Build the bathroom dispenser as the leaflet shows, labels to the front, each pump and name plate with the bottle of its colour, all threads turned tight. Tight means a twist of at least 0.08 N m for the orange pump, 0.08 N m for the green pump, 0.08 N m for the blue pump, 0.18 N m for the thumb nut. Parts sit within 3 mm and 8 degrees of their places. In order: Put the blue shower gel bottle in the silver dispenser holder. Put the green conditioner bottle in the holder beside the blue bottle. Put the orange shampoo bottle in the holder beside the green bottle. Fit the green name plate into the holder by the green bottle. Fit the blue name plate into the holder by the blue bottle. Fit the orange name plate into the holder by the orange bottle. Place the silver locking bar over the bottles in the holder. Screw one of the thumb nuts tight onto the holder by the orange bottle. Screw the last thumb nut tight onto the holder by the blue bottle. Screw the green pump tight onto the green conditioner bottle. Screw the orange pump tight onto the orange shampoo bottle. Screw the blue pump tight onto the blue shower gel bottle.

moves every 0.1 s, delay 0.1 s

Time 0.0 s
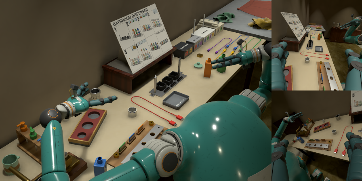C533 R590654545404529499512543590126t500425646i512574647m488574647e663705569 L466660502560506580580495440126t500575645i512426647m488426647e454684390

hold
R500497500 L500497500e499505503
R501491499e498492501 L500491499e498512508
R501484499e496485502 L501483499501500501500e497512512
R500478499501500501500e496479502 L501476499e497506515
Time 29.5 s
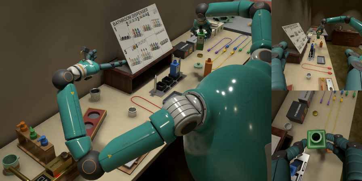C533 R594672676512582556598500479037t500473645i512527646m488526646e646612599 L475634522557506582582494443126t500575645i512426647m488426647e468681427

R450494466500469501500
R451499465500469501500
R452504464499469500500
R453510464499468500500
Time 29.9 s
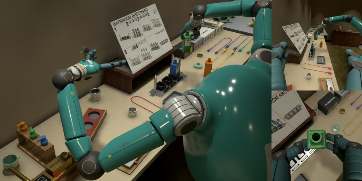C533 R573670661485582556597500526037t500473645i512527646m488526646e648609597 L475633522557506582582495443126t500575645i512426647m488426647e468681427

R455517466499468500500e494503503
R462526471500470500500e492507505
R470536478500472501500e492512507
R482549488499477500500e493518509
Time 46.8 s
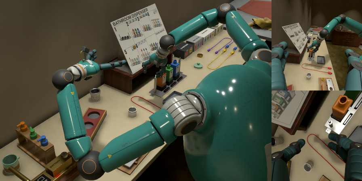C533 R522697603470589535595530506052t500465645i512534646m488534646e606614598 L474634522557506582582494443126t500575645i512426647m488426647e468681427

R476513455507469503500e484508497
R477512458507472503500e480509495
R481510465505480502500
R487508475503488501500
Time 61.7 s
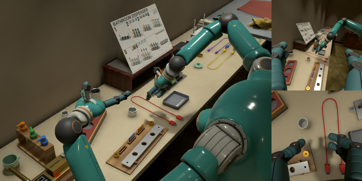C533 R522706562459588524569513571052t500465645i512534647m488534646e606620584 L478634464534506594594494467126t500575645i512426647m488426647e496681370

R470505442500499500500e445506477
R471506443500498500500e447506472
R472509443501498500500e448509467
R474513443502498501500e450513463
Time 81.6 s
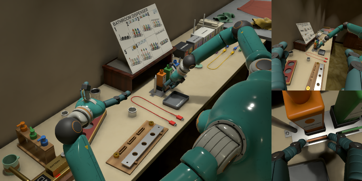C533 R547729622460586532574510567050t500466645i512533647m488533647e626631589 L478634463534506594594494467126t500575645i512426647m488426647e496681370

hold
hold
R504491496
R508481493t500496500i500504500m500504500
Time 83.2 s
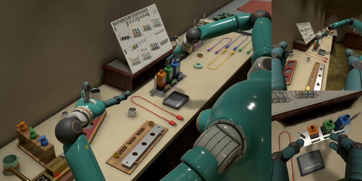C533 R551687619467582547579497561058t500462645i512537647m488537647e641616584 L478634463534506594594494467126t500575645i512426647m488426647e496681370

hold
B500500501
B502499510
B506499527
B510498544
B513498556
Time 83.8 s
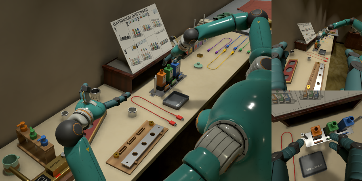C533 R544687618465582545577497564058t500462645i512537647m488537647e636617586 L477633460530506595595495470126t500575645i512426647m488426647e499681367

B513498560
B512498556
B510498544
B506499528
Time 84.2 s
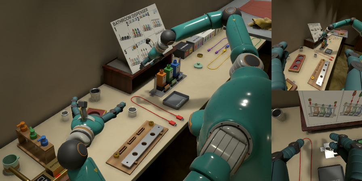C533 R512687609458582539565497576058t500462645i512537647m488537647e608617593 L473634442513506599599494487126t500575645i512426647m488426647e511681355

hold
hold
hold
hold
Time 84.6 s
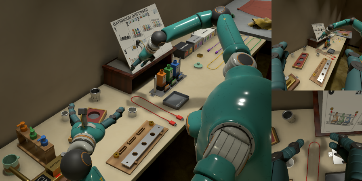C533 R504687606456582537561497579058t500462645i512537647m488537647e600616595 L473634437508506599600494492126t500575645i512426647m488426647e515681351

hold
hold
hold
R498502489500498499500
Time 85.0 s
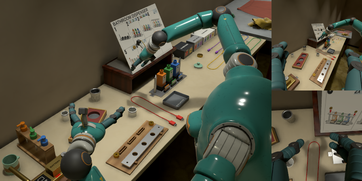C533 R504687606456582537561497579058t500462645i512537647m488537647e601617594 L473634437509506599600494492126t500575645i512426647m488426647e515681351

R495504476500495497500
R492506461501488494500
R490507450501481491500
R491509445501477489500e475493494
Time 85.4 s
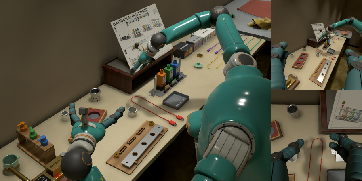C533 R502688596457584533553494585058t500462645i512537647m488537647e597616594 L473634437509506599600494492126t500575645i512426647m488426647e515681351

R492510444501474488500e473491492
R494510444501472488500e472493491
R496510444501471488500e471495490
R498510444501471488500e469496488
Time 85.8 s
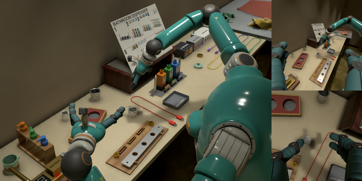C533 R500693572462590520516485598058t500462645i512537647m488537647e585613591 L473634437509506599600494492126t500575645i512426647m488426647e515681351

R500512443501472489500e467497486
R502515443501472489500e464499483
R503515444501472489500
R506517445500473490500
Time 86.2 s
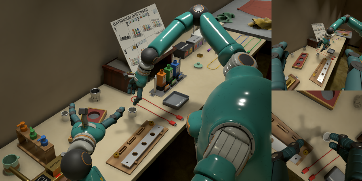C533 R500698547473596508470484594058t500462645i512537647m488537647e570612584 L473634437509506599600494492126t500575645i512426647m488426647e515681351

R510519446500474490500
R513522446500474489500
R515525449501475489500e463511472
R517528457501479490500e467513473
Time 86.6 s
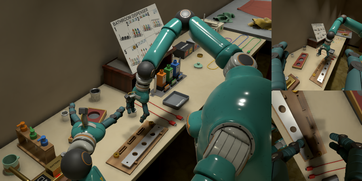C533 R505707523487599501433491574058t500462645i512537647m488537647e554615575 L473633437509506599600495492126t500575645i512426647m488426647e515681351

R517528466500483492500e473516476
R512526480500489494500
R505519492500495497500
R502512498
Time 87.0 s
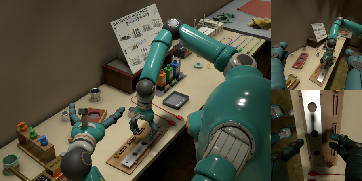C533 R512718508499600500416499554058t500462645i512537647m488537647e542621564 L473633437509506599600495492126t500575645i512426647m488426647e515681351

hold
R500500500499500501500
hold
R500500501500500500500
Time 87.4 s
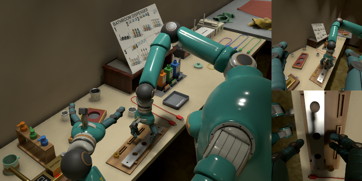C533 R513722507500600500415500553058t500462645i512537647m488537647e541623564 L473634437509506599600495492126t500575645i512426647m488426647e515681351

R500501501
R500507500
R501513500
R501514501
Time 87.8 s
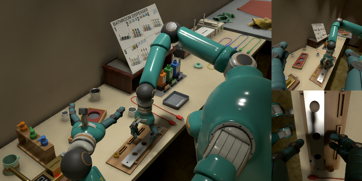C533 R513723507500600500415500553058t500462645i512537647m488537647e541624564 L473634437509506599600495492126t500575645i512426647m488426647e515681351

R501513501
R500513501
R500512500
R500507500
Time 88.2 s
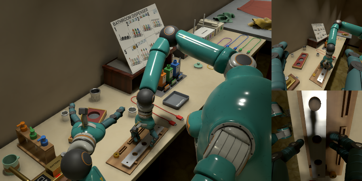C533 R513729508500600500415500553058t500462645i512537647m488537647e539628564 L473634437509506599600494492126t500575645i512426647m488426647e515681351

hold
hold
Rt500504500i500496500m500496500
Rt500512500i500488500m500488500
Rt500512500i500488500m500488500
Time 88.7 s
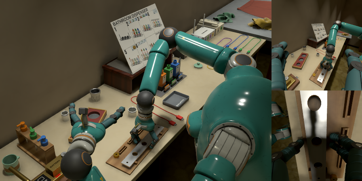C533 R513731508500600500415500553056t500463645i512536647m488536647e539629564 L473634437509506599600495492126t500575645i512426647m488426647e515681351

Rt500502500i500498500m500498500
Rt500507498i500495498m500495498
Rt500516495i500489497m500488497
R500498500t500521493i500484496m500484496
R500490500
R499481499t500521493i500483495m500483495
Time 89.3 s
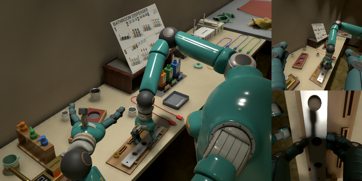C533 R513730508500600500415500553039t500472645i512528646m488528646e539629564 L473634437509506599600494492126t500575645i512426647m488426647e515681351

R499477499
R500478500e506484502
R500486500e504489501
Re501496500
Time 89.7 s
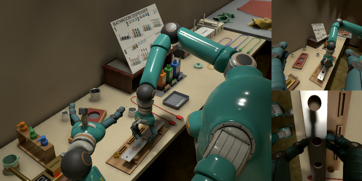C533 R513722508500600500415500553038t500472645i512527646m488527646e541624565 L473633437509506599600495492126t500575645i512426647m488426647e515681351

hold
hold
R502494512500502500500
R504488526499506500500
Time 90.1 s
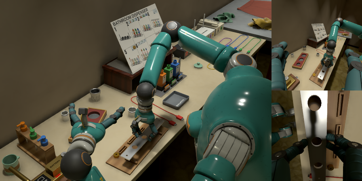C533 R513721508500600500415500553038t500472645i512527646m488527646e542623565 L473634437509506599600494492126t500575645i512426647m488426647e515681351

R506482541499515500500
R508479552500524500500e539482530
R509477555501531500500e544483530
R510477554500535499500e545488527
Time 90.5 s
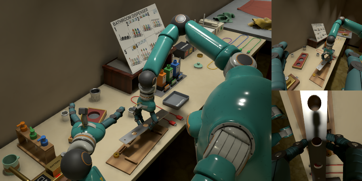C533 R515714524499600499429500570038t500472645i512527646m488527646e554617576 L473634437509506599600495492126t500575645i512426647m488426647e515681351

R510478552500537499500e544491523
R510478551501538500500e543492519
R510479550501538500500e540493515
R510481550500538499500e537496511
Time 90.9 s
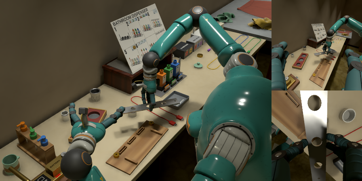C533 R519704547499600500476500597038t500472645i512527646m488527646e574613587 L473633437509506599600495492126t500575645i512426647m488426647e515681351

R509480549500538500500
R511482550501539499500
R511481551501539500500
R511484550501538500500
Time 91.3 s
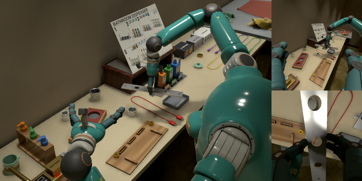C533 R523695569500600500534500594038t500472645i512527646m488527646e590612592 L473633437509506599600494492126t500575645i512426647m488426647e515681351

R511485551501538499500e522501503
R512485552501538499500e517499501
R512486553501538500500
R512489554501537500500
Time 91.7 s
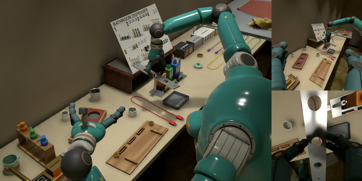C533 R528688591500600500580500560038t500472645i512527646m488527646e601613593 L473633437509506599600495492126t500575645i512426647m488426647e515681351

R513491555500537500500
R513494556500536500500
R513498558501535499500
R513502558501534499500e486502500
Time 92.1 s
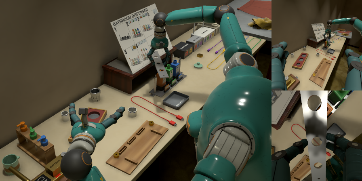C533 R533685615500600499600500508038t500472645i512527646m488527646e604615594 L473634437509506599600494492126t500575645i512426647m488426647e515681351

R514509559501533500500
R513515558502530500500
R512524550502526499500
R508528539501520500500
